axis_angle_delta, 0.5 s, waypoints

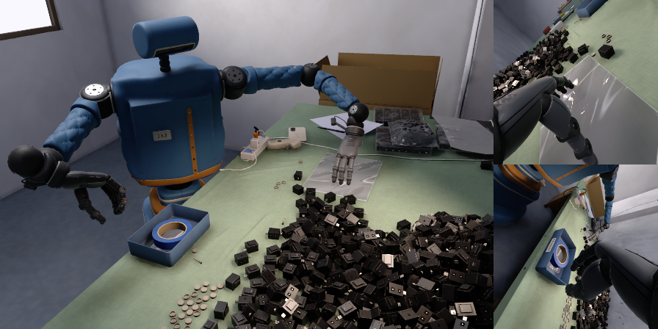R 665 -249 900, 44 33 -84, -54 84 5, 28, tips 17 24 124, 25 68 125, 6 69 125, -15 69 121. L 483 534 756, 1 0 -100, -70 71 0, 96, tips 17 28 114, 31 -119 115, 6 -121 115, -19 -118 114. Camera 1553 -164 1420, -85 27 -44, 32 94 -5

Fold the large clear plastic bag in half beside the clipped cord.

right position: 0.0 0.0 0.0; gripper: 2.8; thumb: 0.0 0.0 0.0; index: 0.0 0.0 0.0; middle: 0.0 0.0 0.0; ring: 0.0 0.0 0.0
left position: -0.1 -0.1 0.3; rotation: -0.96 -0.19 -0.22 0.1; thumb: -0.1 -1.8 0.8; index: -0.1 0.9 0.4; middle: 0.0 0.7 0.3; ring: 0.0 0.3 0.2
